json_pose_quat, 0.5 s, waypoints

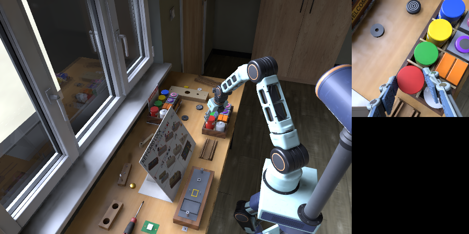R 427 -438 125, 25 -26 -93, -71 -71 1, 53. Base. Camera 209 788 1214, 26 -71 -66, -95 -31 -3
{"arm": {"position": [0.427, -0.438, 0.125], "rotation": [0.073, 0.908, -0.377, 0.166], "gripper": 0.053}, "base": [0.000, 0.000, 0.000]}

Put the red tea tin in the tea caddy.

{"arm": {"position": [0.427, -0.438, 0.101], "rotation": [0.073, 0.908, -0.377, 0.167], "gripper": 0.044}}
